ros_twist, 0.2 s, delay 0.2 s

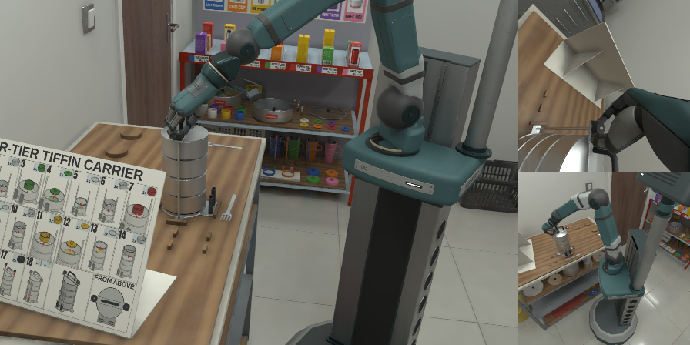R 502 -332 1147, -4 -42 -91, 99 -13 2, 11, tips 14 28 124, 16 64 125, 6 44 70. Base. Camera 1325 459 1620, -74 -51 -45, -59 80 6

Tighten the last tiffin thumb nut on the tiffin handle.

twist: {linear: {x: -0.006, y: -0.001, z: 0.002}, angular: {x: 0.86, y: -0.62, z: -1.47}}
gripper: {position: 0.000}
thumb: {thumb_x: -0.001, thumb_y: -0.023, thumb_z: 0.008}
index: {index_x: -0.006, index_y: 0.028, index_z: 0.012}
middle: {middle_x: 0.000, middle_y: 0.000, middle_z: -0.005}
cmd_vel: {linear: {x: 0.000, y: 0.000}, angular: {z: 0.00}}
